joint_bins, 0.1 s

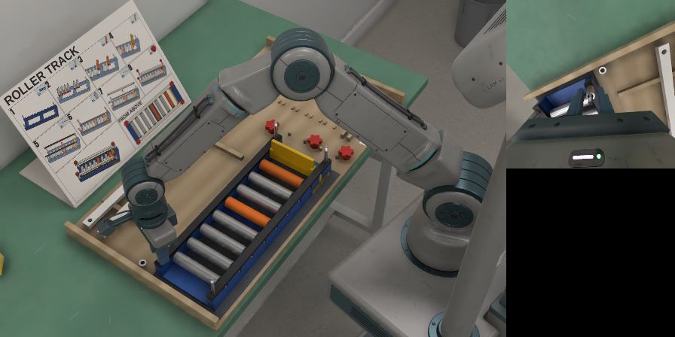R joints -30 45 25 91 -23 49 -17, 445 413 907, 0 0 -100, 99 -16 0, 26. Torso joints 538. Base. Camera -303 790 2088, 50 -42 -76, -68 -73 -4

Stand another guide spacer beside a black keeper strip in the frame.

129 125 129 128 129 131 127 59 128 128 128 128
